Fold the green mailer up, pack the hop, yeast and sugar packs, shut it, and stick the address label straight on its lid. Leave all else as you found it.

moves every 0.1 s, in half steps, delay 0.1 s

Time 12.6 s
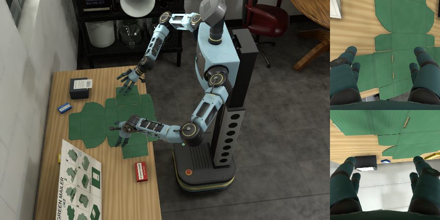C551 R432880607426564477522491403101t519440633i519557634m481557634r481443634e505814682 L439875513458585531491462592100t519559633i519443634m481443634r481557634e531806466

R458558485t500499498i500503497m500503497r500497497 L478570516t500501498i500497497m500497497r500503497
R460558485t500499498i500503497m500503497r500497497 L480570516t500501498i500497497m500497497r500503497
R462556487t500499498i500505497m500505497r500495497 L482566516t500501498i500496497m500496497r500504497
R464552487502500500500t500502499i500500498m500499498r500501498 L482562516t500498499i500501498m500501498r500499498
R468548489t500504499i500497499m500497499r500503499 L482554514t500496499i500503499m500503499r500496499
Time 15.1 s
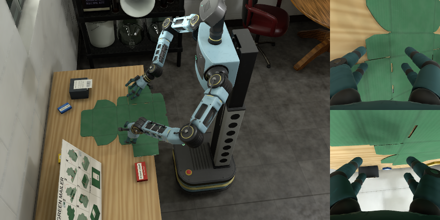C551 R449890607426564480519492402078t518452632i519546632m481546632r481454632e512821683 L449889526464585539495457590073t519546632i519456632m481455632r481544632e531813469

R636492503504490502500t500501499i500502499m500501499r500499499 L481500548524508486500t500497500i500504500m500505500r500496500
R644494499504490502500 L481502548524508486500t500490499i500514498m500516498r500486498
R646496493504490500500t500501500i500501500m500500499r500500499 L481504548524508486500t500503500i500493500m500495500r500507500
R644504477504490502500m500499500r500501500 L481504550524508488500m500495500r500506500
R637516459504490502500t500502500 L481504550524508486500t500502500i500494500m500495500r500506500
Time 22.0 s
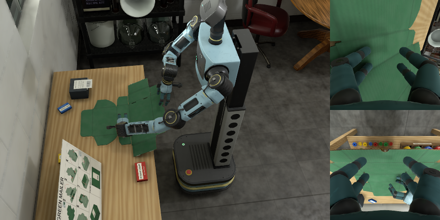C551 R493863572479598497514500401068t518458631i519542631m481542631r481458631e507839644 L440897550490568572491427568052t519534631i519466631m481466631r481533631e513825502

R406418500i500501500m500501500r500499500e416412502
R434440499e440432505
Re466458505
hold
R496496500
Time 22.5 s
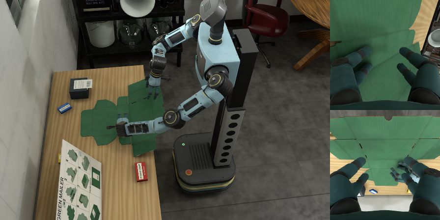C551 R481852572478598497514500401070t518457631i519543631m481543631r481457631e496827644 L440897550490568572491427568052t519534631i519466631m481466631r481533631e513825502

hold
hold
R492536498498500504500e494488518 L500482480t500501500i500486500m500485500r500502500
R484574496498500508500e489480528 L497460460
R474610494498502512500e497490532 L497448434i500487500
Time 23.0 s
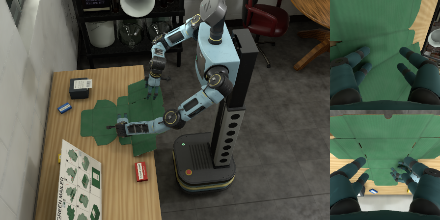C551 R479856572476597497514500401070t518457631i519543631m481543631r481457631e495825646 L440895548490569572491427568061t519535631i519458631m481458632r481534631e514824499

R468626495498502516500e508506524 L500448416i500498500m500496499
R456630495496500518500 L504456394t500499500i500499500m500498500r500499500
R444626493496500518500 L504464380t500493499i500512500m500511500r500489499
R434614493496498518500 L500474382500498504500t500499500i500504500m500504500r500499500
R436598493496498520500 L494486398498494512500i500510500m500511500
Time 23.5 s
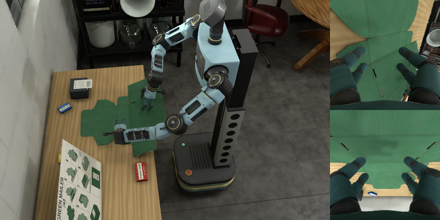C551 R469881570466594496513501401070t518457631i519543631m481543631r481457631e497828648 L439887527489568572491427568056t519531630i519459631m481458631r481530631e516820490

R460578497494498526500 L481502422498488524500t500495500i500511499m500511499r500492499
R486564500495500534500 L465516443497480538500t500502501i500506500m500507500r500503501e518512484
R514560506493500548500 L445532461495470554500e524528494
R530562507491500560500 L431542473491464564500t500504500i500499500
R532558505491498554500 L444540481491468552500r500503500
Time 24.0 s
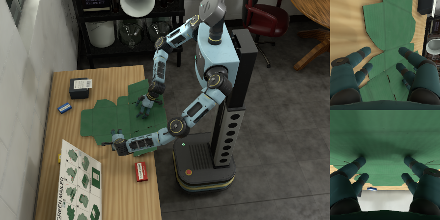C551 R465895570443582494513501401070t518457631i519543631m481543631r481457631e502833648 L430890515462563568501427568052t519534631i519466631m481466631r481533632e520823487

R526546502491498542500 L462528489493476534500
R516528502494498526500
hold
R506510502
hold
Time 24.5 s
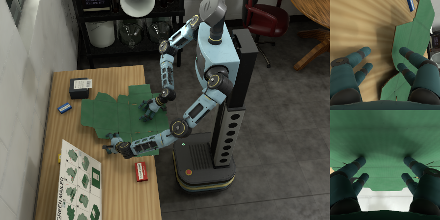C551 R467900570428569490513499401069t518457631i519542631m481543631r481457631e506837648 L424894514446558561505429571052t519534631i519466631m481466631r481534631e522827489

L500498502500500502500
Ri500502500
hold
hold
Rt501501501 L501494530502506502500
L497490558504514502500
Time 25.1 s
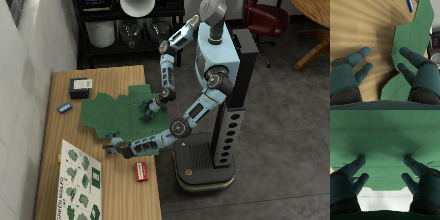C551 R467900570428569490513499401069t518456631i519542631m481543631r481457631e506837648 L424894514446557562506429570052t519534631i519466631m481466631r481534631e521827489

Ri500503500 L494490584504514502500
L492490592504514502500
L498484582502516504500
Rt501501500 L505476562500522510500
L519462538492526518500
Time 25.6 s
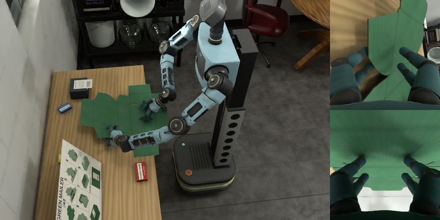C551 R467900570428569491513500401069t518457631i519542631m481543631r481457631e506837647 L423891529451554568514428568052t519534631i519466631m481466631r481534631e519828494

Ri500503501 L530450523485528528500
Rt502501500 L544444513479528532500e549492425
L552444511477528536500e553486423
L558448509477530536500i500501500
L564452511477530536500
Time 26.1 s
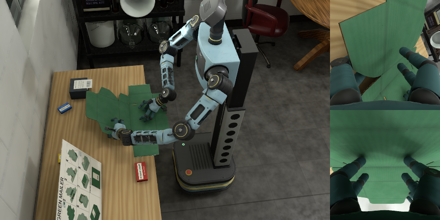C551 R467900570428569490513500401069t519457631i519542631m481543631r481457631e506837648 L430882533453554570540442571053t519534631i519465631m481466631r481534631e528826481

Ri500504500 L570458511475532538500
L576462511473534543500
L580470510473536545500
L582476510471536545500
Rt501502500 L580484510471536545500i500502500
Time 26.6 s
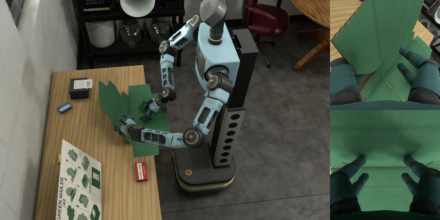C551 R467900570428569490514500401069t519457631i519542631m481543631r481457631e506837648 L445875534453553571568470567053t519534631i519465631m481465631r481534631e541823470

Ri500505500 L580492508469536545500
L578502509469538547500m500502499
L578510507467538549500i500503500
L578520505465542553500m500503499
L578528503463544555500i500504500
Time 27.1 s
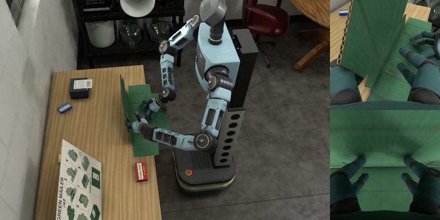C551 R467900570428569490514500401069t519457631i519542631m481543631r481457631e506837648 L460874535453553571586509550054t519534631i519464631m481465631r481534631e552820464

Ri500505500 L576536501461546557500
L572542499459546559500i500504500
L566548497457548561500i500504500
Ri500505500 L560550495459546561500
L544538495471534545500m500500501e528508503
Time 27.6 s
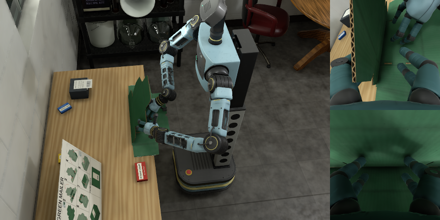C551 R467900570428569490514500401069t519457631i519543631m481543631r481457631e506837648 L475881534454553571583554514052t519534631i519466631m481467631r481534631e562821463

hold
L510510498492508510500
Lm500499500
hold
hold
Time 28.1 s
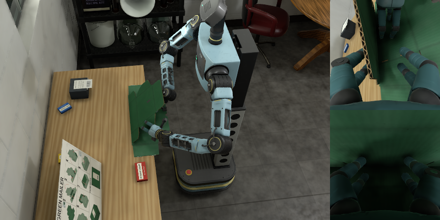C551 R467900570428569490514500401069t519457631i519543631m481543631r481457631e506837648 L479886534454553571575567499052t519534631i519466631m481466631r481534631e564821463

L478484502514484480500
L456468505527468457500
L436454507539456441500i500502500
L426450507543450433500
L420452506545448431500i500501500
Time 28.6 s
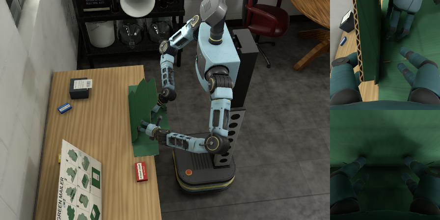C551 R467900570428569490514500401069t519457631i519543631m481543631r481457631e506837648 L472881534454553571586547520051t519534631i519467631m481466631r481534631e558820463

L414458502547448431500
L408468496547448431500i500499499
Rt501501500 L406478490545450435500
L414486478537456443500
R504508500t501500500i500506500m500501500r500499500 L429494463531462453500i500499500
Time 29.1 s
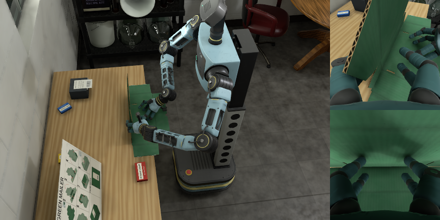C551 R467900570428569490514500401069t519457631i519543631m481543631r481457631e506837648 L454874534455553572582493557051t519534631i519467631m481466631r481534631e545822467

R508498502 L449498441523472464500
R514488504t501499500i500507500 L468502421516480474500t500501500i500498501
R524478508500498500500m500501500r500499500 L490500420502492488500e498484490
R534470517498496502500t500500501i500499500m500499500r500501500 L511496434486506500500t500502500i500498500m500498500r500502500
R557478535498488504500t499500500i500495500e503490548 L533488453466524517500
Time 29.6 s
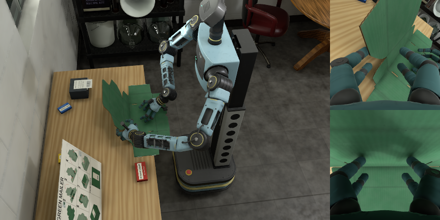C551 R469898570429569490514500401076t520457631i519549631m481544631r481457631e506837650 L446874521455554571568469566054t519535631i519465631m481465631r481534631e543820467

R579488555498480508500t499502500m500498500r500502500 L551482471450540527500t500503500i500498500m500497500r500503500
R599498570496472510500i500495500m500498500 L562478483441550535500t500502500i500498500
R612502580496468512500t500503500i500495500m500494500r500506500 L566478489435556539500t500503500i500497500m500497500r500503500
R618506584496468512500t500512499i500482499m500481498r500519498 L562482499433560539500
R616508580496470512500t500502500i500497500m500497500r500503500e538482583 L552486511433562537500t500503500i500497500m500497500r500503500
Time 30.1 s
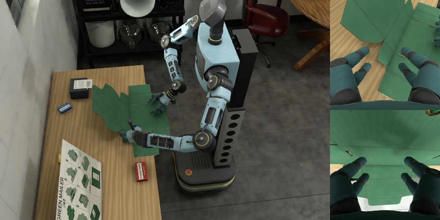C551 R486896581427565477530500405066t519459631i519542631m481539631r481461631e511835666 L456871515461569561588507548060t519538631i519463631m481462631r481537631e549811460

R609520568496476508500t500508499i500489499m500490499r500510499e535490559 L535492529435564533500
R597536552498482506500t500498500i500502500m500505500r500495500 L519498546437566531500t500503500i500496500m500497500r500504500
R587556534t500499500m500504500r500496500 L505504560437570527500i500497500r500503500
R574570521500494502500t500499501i500502501m500504501r500496501 L497506570438574523500t500503500i500497500m500497500r500503500
R554582511i500501500 L493508574440576517500i500498500r500502500
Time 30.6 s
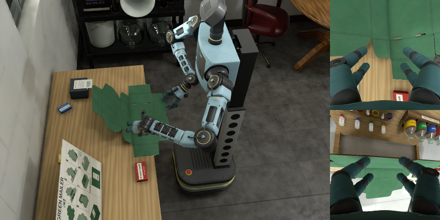C551 R507902592428561466543500410054t519464631i519535631m481535631r481465631e519836673 L462871522467584543592539494067t519542631i519459631m481459631r481541631e544810462

R528586507i500499500m500499500r500501500 L491510576440578513500t500503500i500497500m500497500r500503500
R504576502t500504499i500493499m500493499r500507499 L491510578442580509500t500502500
R482558500t500501500i500499500m500499500r500501500e498512474 L489510578444580505500t500502500i500497500m500497500r500503500
R458538495 L491510578448582501500
R442522493t500499500 L491510578450584497500t500503500i500496500m500496500r500504500e406494582
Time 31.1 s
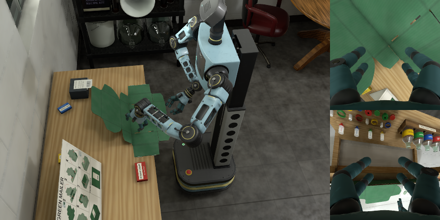C551 R510917593428560465544500410049t519467631i519532631m481532631r481468631e521841668 L460873536478595522567531433074t519545631i519455631m481455631r481545631e526814474

R450510493 L491516576454582495500i500497500e412492588
R470504497 L493526570458578491500t500504500i500496500m500496500r500504500e422492591
L495548558468564491500
L499572544476548492500t500504500i500496500m500496500r500504500
L500598526486530496500
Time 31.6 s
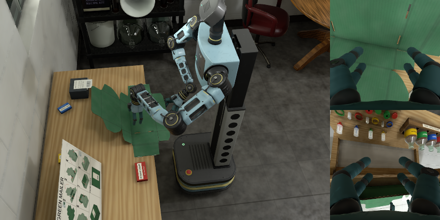C551 R502919592428560465544500410051t519466631i519533631m481534631r481466631e519839667 L459880550489599502523505403082t519550631i519451631m481451631r481549631e512814491

L502612512i500497500
L502600504
L502580500i500499500
L504562498
L502550498
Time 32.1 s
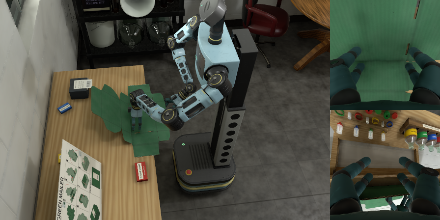C551 R502919592428561465544500410051t519466631i519533631m481534631r481466631e519839667 L458899552490599498513500401088t519552631i519448631m481449631r481551631e512821499

L502536500
L502518500
hold
R498500498
hold
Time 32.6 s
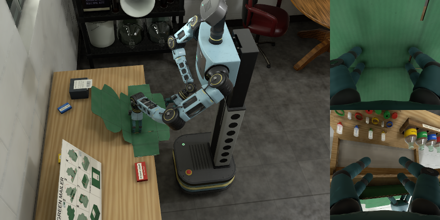C551 R502919592428560465544500410051t519466631i519533631m481534631r481466631e519839667 L458902552490599499513500401087t518552631i519449631m481449631r481551631e512822500

hold
Lt500500501
R500494500 Li500498501
R504468500
R506442498500502500500 Lt500499501
R504426492500508498500
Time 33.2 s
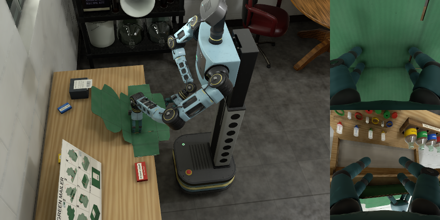C551 R502917592428561465544500410051t519466631i519533631m481534631r481466631e518838669 L458902552490600499513500401087t518552631i519449631m481449631r481551631e512822500

R496424486502518496500
R486426480504528492500e490502490 Li500497500
R480430476506536488500e490508476
R472434475506536484500e485508470
R464440477508534482500 Lt500499500
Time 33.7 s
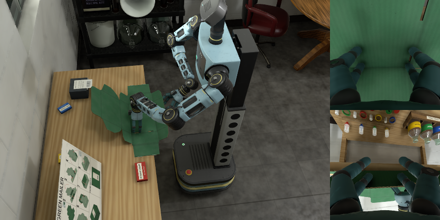C551 R501902590427565478529499404051t519466631i519534631m481534631r481465631e517838668 L458902553490600499514500401088t518552631i519448631m481449631r481551631e512822500

R454448481508526478500
R446456483508516476500
R436466485508508474500r500502500
R432476485505504470500
R428488487505502464500r500501500
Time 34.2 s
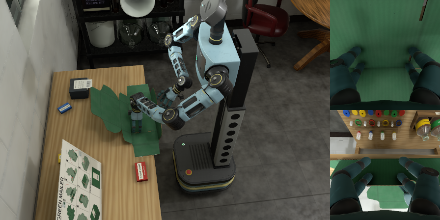C551 R491894587437577491515501401051t519466631i519534631m481533631r481466631e511836665 L458902552490600499514500401088t519552631i519447631m481449631r481551631e512822500

R426500487505502460500
R424516487507502450500m500501500
R426526487507502446500 Lt500501500i500499500
R444522489505502456500
R472510495502502478500
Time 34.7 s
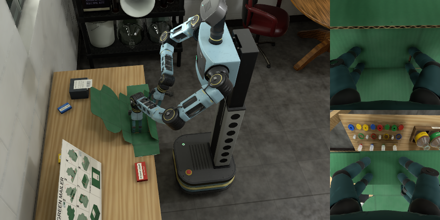C551 R478896585464593495515501401051t519466631i519534631m481533630r481466631e504831662 L458902552490600499514500401089t518552631i519447631m481449631r481551631e512822500

R516498504498502512500
R556484513497502536500m500503502e522510524 Li500501501
R586472520497504528500e525510530
R596462524496504504500 Lt501499501i500502501
R575462527494510480500
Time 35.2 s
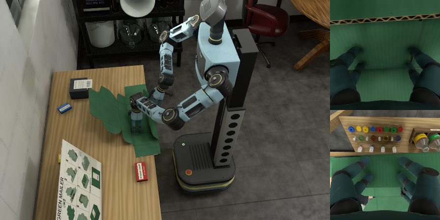C551 R485893586457590493515500401051t519466631i519534631m481535631r481466631e507832666 L458902552490600499514500401091t518553631i519446631m481449631r481551631e512822500

R543464531487518466500
R509462538477534454500 Lt501498501i500503501
R485458546467546445500m500499500
R469454555461556439500
R457456561459562439500i500501500m500499499 Li500504501
